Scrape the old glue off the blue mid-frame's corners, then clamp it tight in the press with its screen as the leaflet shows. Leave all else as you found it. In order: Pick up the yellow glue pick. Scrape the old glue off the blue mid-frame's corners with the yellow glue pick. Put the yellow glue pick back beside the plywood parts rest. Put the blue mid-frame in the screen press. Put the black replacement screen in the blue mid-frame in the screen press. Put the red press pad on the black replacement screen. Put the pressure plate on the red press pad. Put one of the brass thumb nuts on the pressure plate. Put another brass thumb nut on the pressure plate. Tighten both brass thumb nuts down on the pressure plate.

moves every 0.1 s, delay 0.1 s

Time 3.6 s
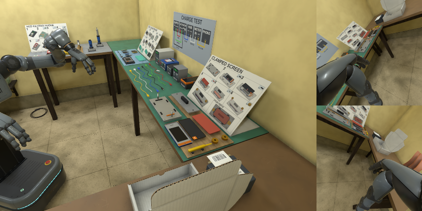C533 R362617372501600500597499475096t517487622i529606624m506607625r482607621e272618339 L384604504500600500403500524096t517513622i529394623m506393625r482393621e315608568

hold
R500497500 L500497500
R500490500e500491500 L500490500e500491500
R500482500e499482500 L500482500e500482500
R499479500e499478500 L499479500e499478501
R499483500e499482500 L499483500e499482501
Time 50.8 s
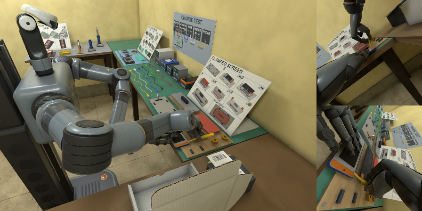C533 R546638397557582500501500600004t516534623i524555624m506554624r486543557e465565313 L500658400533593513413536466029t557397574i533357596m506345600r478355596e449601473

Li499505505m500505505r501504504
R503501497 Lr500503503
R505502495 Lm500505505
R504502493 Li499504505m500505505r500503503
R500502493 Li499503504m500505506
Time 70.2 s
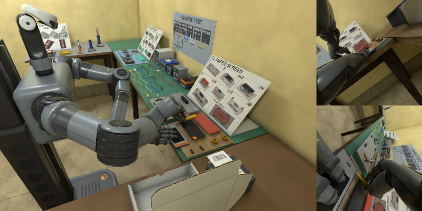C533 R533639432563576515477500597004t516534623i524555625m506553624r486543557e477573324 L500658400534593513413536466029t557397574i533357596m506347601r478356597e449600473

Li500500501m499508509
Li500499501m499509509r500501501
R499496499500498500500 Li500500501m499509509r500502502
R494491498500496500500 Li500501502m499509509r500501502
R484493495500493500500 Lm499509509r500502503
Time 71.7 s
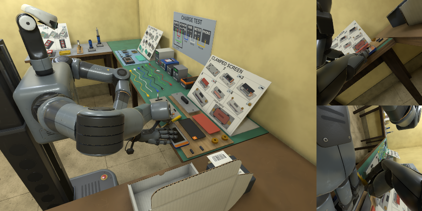C533 R514639428555578531452499588004t516534623i524555625m506553624r486543557e470561320 L500658400534593513413536466028t557397574i533357597m506347602r478356597e449600473

Li500500499m499508508
Li500500498m499508508r500501501
R501501500 Li500500498m499508508
Li500500498m499508508
Li500499497m499508508
Li500499496m499508508
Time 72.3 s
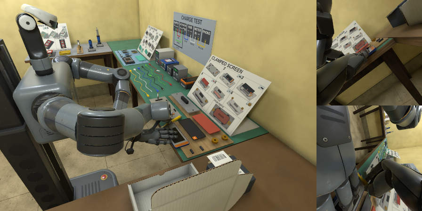C533 R514639428555578530452499588004t516534623i524555625m506553624r486543557e470561320 L500658400534593513413536466028t557397574i533358597m506347602r478356597e449600473

R503501502 Li500498495m499508508r500500501
R505501503 Li500498495m499508508
R503501505 Li500500499m499509509
R501501507 Li500502503m499509509r500503503
R501501508 Li499503506m499509509r501504504
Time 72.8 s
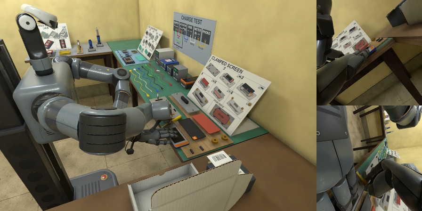C533 R515639429555578530452499588004t517534623i524555625m506553624r486543557e471561321 L500658400533593513413536466030t557397574i534355592m506347601r478355597e449600473

R504501507 Li500502504m499509509r500503503
R507501506 Li500500501m499509509r500501500
R507501504 Lm499509509r500501500
R503501501 Lm499509509
R498501497 Li500501501m499509509
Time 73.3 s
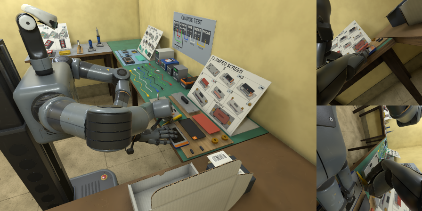C533 R516640432554578530452499588004t517534623i524555625m506553624r486543557e474561324 L500658400534593513413536466029t557397574i533357596m506347601r478356597e449600473

R496501494 Lm499509509r500500501
R497501493 Lm499509509r500499500
R500501492 Li500501502m499509509r500501501
R502501493 Lm499509510r500502502
R501501499 Lm499509510
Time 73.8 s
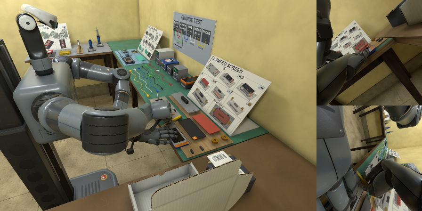C533 R515639430555578530452499588004t517534623i524555625m506553624r486543557e472561322 L500658400533593513413536466029t557397574i533356596m506347601r478355596e449600473

R500501504 Lm499509510r500502503
R501502507 Lm499509510
R503501508 Lm499509509
R506501506 Lm499508508
R508501504 Li500501501m499508508r500501501
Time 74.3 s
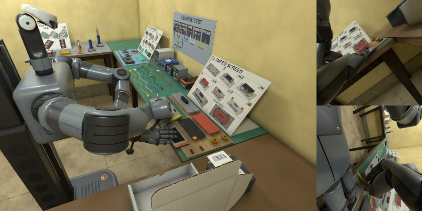C533 R515640431554578530452499588004t517534623i524555625m506553624r486543557e473562323 L500658400534593513413536466029t557397574i533357596m506347602r478356597e449600473

R506501502 Lm499509509
Li500502501m499509509
Li500501499m499509509
Li500501500m499509508
Li500500498m499509508
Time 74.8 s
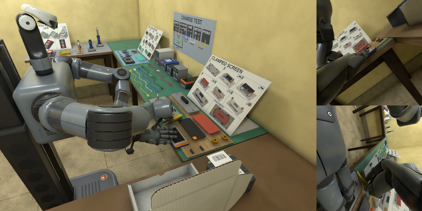C533 R517640432555578530452499588004t517534623i524555625m506553624r486543557e474562324 L500658400534593513413536466028t557397574i533358597m506347602r478356597e449600473

R502501500 Li500500498m499508508
Li500499496m499509509
Li500498495m499509509
R503499500 Li500498495m499509509
R508493502e500489507 Li500500499m499509510
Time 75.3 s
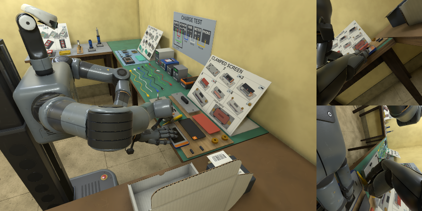C533 R517640432555578530452499588004t517534623i524555625m506553624r486543557e474562324 L500658400534593513413536466029t557397574i533357595m506347601r478356597e449600473

R513486504499502501500e501484511 Li500502503m499509510
R518480505499510504500e501487509 Li500503505m499509510
R522478503499518507500 L501504501m499510510
R525479501498527510500 L501497501m499509509
R526480500498533512500 L500489501m499509509r500502501
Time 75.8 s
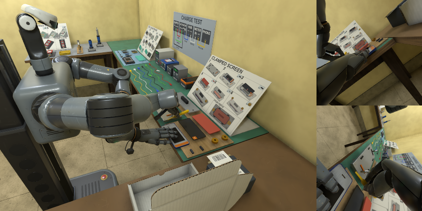C533 R525631433553583519469498595003t517534623i524555625m506553624r486543557e474556328 L500657400533593513413536466028t557397574i533358596m506348602r478356597e449600473

R524482498499535512500 L499484501i500499500m499507507r500501500
R522483495500535511500 L496482504m499505505r500499499
R518487490501536509500 L489485511m500497497e500492514
R514492485501537506500 L480490518i500500499m500493493e498494522
R510498481502537503500 L473491527500501500500i500499498m500493492e495496531
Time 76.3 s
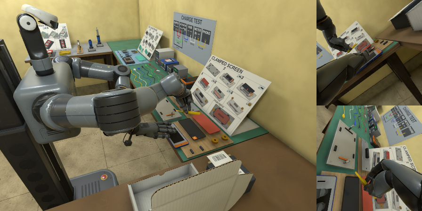C533 R536624430537592491527498596003t518534623i524555625m506553624r486543557e477556332 L497650402531594512412533465025t557397574i533357596m506355610r478356597e450597477

R508501478503537501500 L469491534500502501500i500500499m500495495e492495537
R507502476503537500500t505534483m500486492 L472490540501504501500e488490545
R506502476502537500500 L478489545501507501500i500501501m500499499e482484551
R506503476502537501500 L486487549502510502500e473478560
R506503477502535501500 L492486549502512502500e466474558
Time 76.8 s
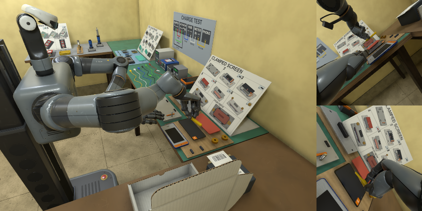C533 R540624416519595474586497551003t517535623i524555625m506553624r486543557e478556334 L483644423531595509409533473028t557397574i533357596m506347602r478356597e444593499

R504502484501525501500 L495490535501509502500
R502501490500514500500 L497494519501505501500
R502502493500509500500t507530486i498479489m500486492 L499497511501503501500
R501502494500508501500t506523491i499482492m500489494r500500499 L500498510500503501500
R501501495500508501500t506522491i499483492m500490494 L499497511500503501500
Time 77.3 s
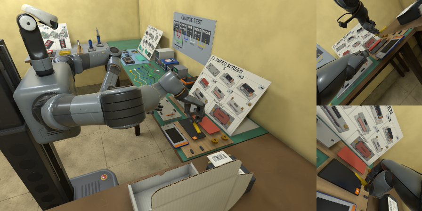C533 R542625409508595471598497518003t516535623i524555624m506554624r486543557e479556337 L481640437530595507406531486028t557397574i533357596m506347601r478356597e431584519

R501500496500507500500t505523491 L498497512500503500500
R501500495500507500500e501497504 L498497510500503500500e485506513
R501501494500508500500e501497504 L497497504500504501500e481537513
R501501494500508500500e501498504 L498497506500504500500e471568511
R501501495500508500500 L499497513500503500500e460585505
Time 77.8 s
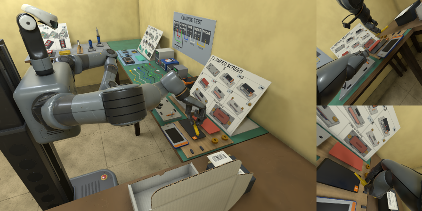C533 R543625406503596471600498503003t517534623i524555624m506553624r486543556e480556339 L480638441529595505405530493028t557397574i533358596m506347601r478356597e422589526

R502500494500510500500 L499497519501503500500e452588494
R502500492501512501500 L498496519501504500500e449584480
R502500491501512501500 L498496518501504500500e452576468
R502501491500512500500 L499496518501503500500e456567457
R503501492500512500500 L499496518501504500500e463557449
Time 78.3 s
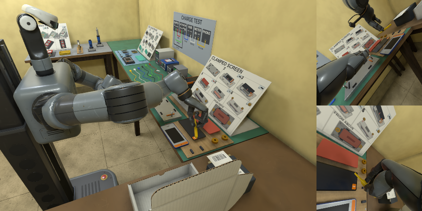C533 R543626402496596472599499483003t517534623i524555624m506553624r486543556e481556340 L479636450529596503404529500028t557397574i533358596m506347601r478356597e398632520

R503501491501513500500 L498495519501505500500e467551437
R503502489501516500500 L498493524501506500500e473548414
R503503487500519501500 L497492529502506501500e484535400
R504504486500521501500 L497492532502507501500e501517408
R505507486500524501500 L496490539502510501500e520502431
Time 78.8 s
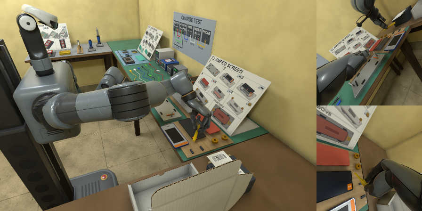C533 R545627396488596476589500455003t517534623i524555624m506553624r486543556e482557343 L477632463528596501405528511028t557397574i533358596m506347601r478356597e383658481

R506510486499528501500 L495488547502513502500e531495474
R506513487498530502500t505525490i499482492m500489494r500500501 L495486550502514502500e529493524
R506515489497530503500 L496485552502514502500e520492557
R504516490497526503500t505524491i499483492m500490495 L495484553501514502500e511488567
R504514492498522502500t505527488i499482491m500489493 L494483552501514502500e503482567
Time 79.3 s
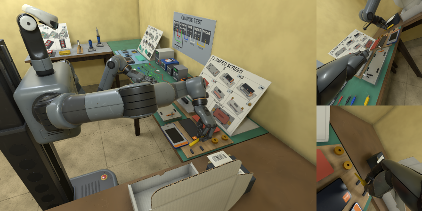C533 R548633389473595484554501416003t517534623i524555625m506553624r486543556e486562353 L475626489525597497409524535028t557397574i533358596m506347601r478356597e394657476

R502512493499515501500t506531486i498480490m500487492 L494484546501512501500e496480559
R501511496499508500500t507534483i498479489m500485491 L495487539501510501500e492479550
R500512498t507533484m500486491 L496491530500508501500e491482538
R500512500500501500500t506526490i499483492m500489494r500500499 L498493521500506500500e491485528
R500508500t505523491i499484492m500490494 L499496511500503500500e493491516
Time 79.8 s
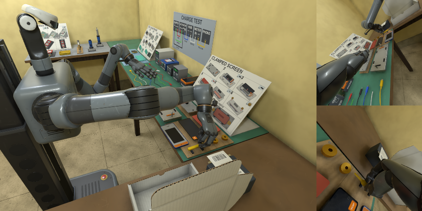C533 R548640387469594488537500407003t516535623i524554624m506553624r486543557e489567358 L472619510521597494418521553028t557397574i533358596m506347601r478356597e393646505

R500503500
Rt505524490
Rt506528488i499482491m500489493
Rt506531486i498480490m500487492r500500501
Rt507534483i498479489m500485491
Lt502500500i500501501
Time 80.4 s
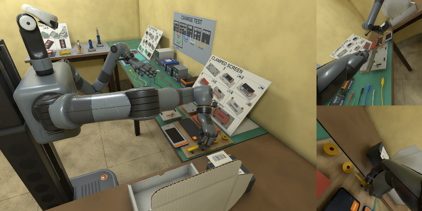C533 R548641387469594488536500407003t516534623i524554624m506553624r486543556e489568359 L472619512521597494418521554028t557397574i533358596m506347601r478356597e391644509

Lt516514508i499507508m500504504r501505505
Lt522541526i498516516m500517514r503532520
Lt505570542i497525521m500528519r508581513
Lt466588543i497526518m500535517r508595473
Lt441578525i498517510m500527510r505566453
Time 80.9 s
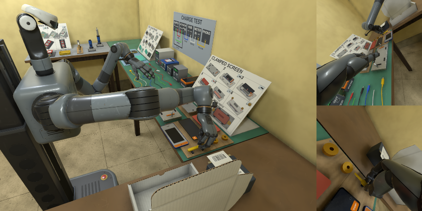C533 R548641387469594488536500407003t516535623i524554624m506553624r486543557e489568359 L472619512521597494418521554049t579433598i531372611m506363615r482394618e391644509

Lt451549507i499512506m500517504r501524461
Lt474524497m500508501
Lt489509497r500501493
Rt504521492i499487494m500491495 Lt495496500i499505502m500506500r500499495
Rt501504499i500498499m500498499 Lt497488501i499510501m500510500r500499496e496498505
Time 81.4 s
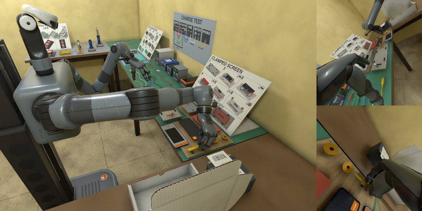C533 R548641387469594488536500407003t516535623i524554624m506553624r486543557e489568359 L472619512521597494418521554096t520511623i529393623m506393625r487461571e391644509

Rt500499500i500501500m500501500 Lt499484501i499514501m500512500e493496508
Rt500499500i500501500m500502500 Lt500487500i499512500m500512500e492496508
R500498500t500499500i500501500m500503500 Lt500489500i499511500m500512500
R499490500500498500500t500498499i500502499m500503500 Lt500487500i499512500m500512500
R497483502501495499500t501493500i501509500m500509501r500499503 L500500500t500489500i499511500m500512500
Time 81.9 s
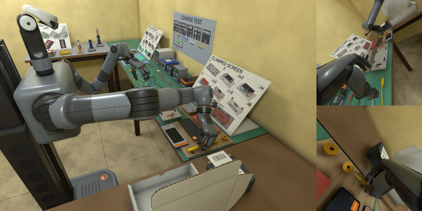C533 R548641387469594488536500407008t516532623i524557625m506555624r486543557e489568359 L472619512521598494418521554067t517493624i527411625m506409625r487460567e388643512

R492484505503488498500t501488500i501514500m500514500r500499505 Lt500494500i499510500m500512500
R487488509504480498500t501485501i502517501m500518501r500499505 Lt500497500i500505500m500505500
R482494512506473497500t500483500i502517500m500519500r500499505 Lt500502500i500501500
R480498514507470496500t500482500i502518500m500519500r500499505 Lt500494499i500504499m500503499r500500499
R479500515507469496500t500482500i502518500m500518500r500499504e487490470 Lt500501500i500502500m500501500r500501500
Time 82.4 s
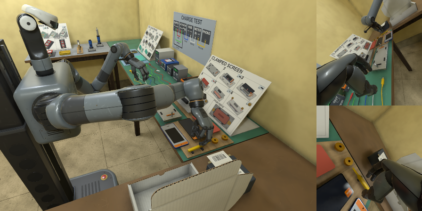C533 R543635391476596486561504421043t517516623i526576625m506575625r487542562e485562349 L472619512521598494418521554044t517483624i526423625m506422625r487460567e388643512

R480500515507469497500t500485500i501515500m500515500e486492472 Lt500496500i500503500m500502500r500501500
R480500514507469497500t500492500e486497472 Lt500501500i500499500
R480500514507469496500e485499472
R480500514507469496500 Li500499500r500499500
R479501514507469497500 L500500500
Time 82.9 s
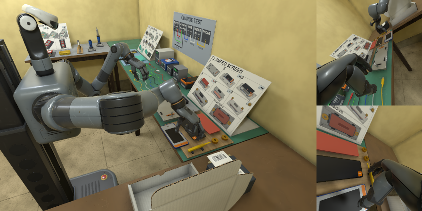C533 R533635399491599488595505469083t517497623i528596625m506596625r487541566e478558333 L472619512521597494418521554040t517481623i526425624m506425624r487460567e388643512

R480501514507469497500
R481500513507471497500
R483501511506474497500
R487502509505479498500
R492505506503486499500
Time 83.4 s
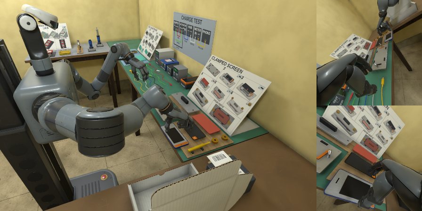C533 R523634407502600497598499520083t517497623i528596625m506596625r487541566e469561319 L472619512521598494418521554040t517482623i526425625m506425624r487459567e388643512

R497506503502493499500
R499504501
R500501500501499500500
hold
hold
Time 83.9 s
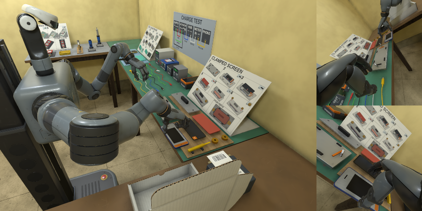C533 R520636409504600502593495538083t517497623i528596625m506596625r487541566e467562316 L472619512521598494418521554040t517482623i526425625m506425624r487459567e388643512

R500500500
hold
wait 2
R498508500t500499500i500501500m500501500
R497515501500499500500
R497516501i500501500m500501500e504502503
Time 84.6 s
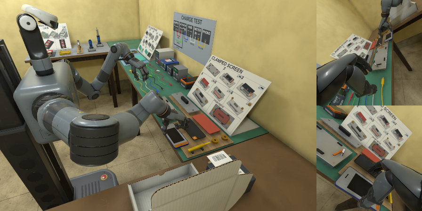C533 R519638409504600502592496538084t516496623i528597625m506597625r487541566e468563317 L472619512521597494418521554040t517482623i526425625m506425624r487459567e388643512

R498513501500499500500
R499511500
R499510500
hold
hold
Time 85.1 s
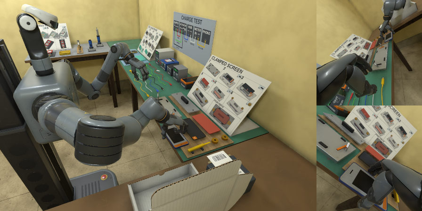C533 R518644410504600502592495539085t516496623i528597625m506597624r487541566e469564318 L472619512521597494418521554040t517482623i526425625m506425624r487459567e388643512

R500502500
hold
Rt500504500i500497500m500497500
Rt500510500i499492500m500491500
Ri499492500m500492500
Rt500505500i500498500m500496500
Rt501508501i500497501m500496501r500500497
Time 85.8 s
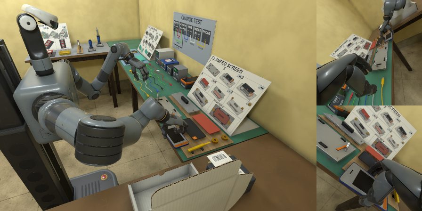C533 R519644410505600502592495539074t516503623i528592625m506593624r487541566e470565318 L472619512521597494418521554040t517482623i526425625m506425624r487459567e388643512

hold
Rt501509500i500494500m500494500r500500497
Ri499493500r500500497
hold
Rr500500497
hold
Rr500501497
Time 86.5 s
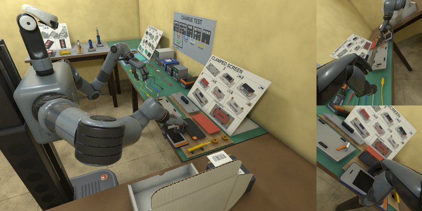C533 R519644410505600502592495539072t517504623i528592625m506593624r487541561e470565318 L472619512521597494418521554040t517482623i526425625m506425624r487459567e388643512

hold
hold
Rr500501498
R500500499
R500498499
R500496499
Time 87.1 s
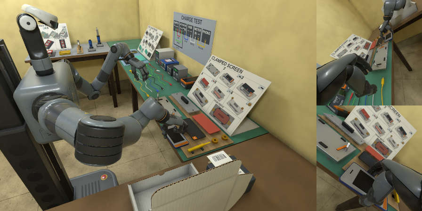C533 R519644410505600502592495539072t517504623i528592625m506592624r486542557e470565318 L472619512521597494418521554040t517482623i526425625m506425624r487459567e388643512

R500494500
hold
hold
hold
R499490500
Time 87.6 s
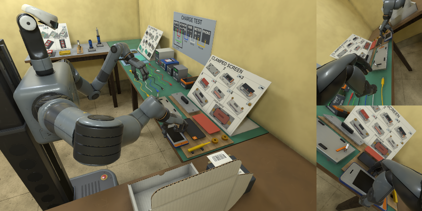C533 R519643409504600502592496539072t517503623i528592625m506592624r486542556e469564317 L472619512521598494418521554040t517482623i526425625m506425624r487459567e388643512

R499480500
R499472502
R499470506
R498476518499500500500
R496485531499500501500e518490524
